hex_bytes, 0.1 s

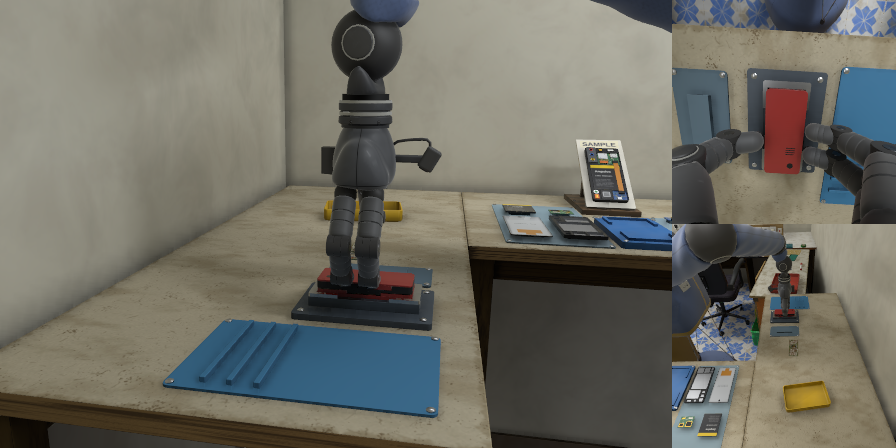R 34 211 636, 0 100 1, -20 1 -98, 47, tips 0 -35 159, 15 34 161, -15 34 160. Camera 251, 0 23 97, 100 -1 0

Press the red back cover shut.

8198017EE800800800B24800800800800800800800800800
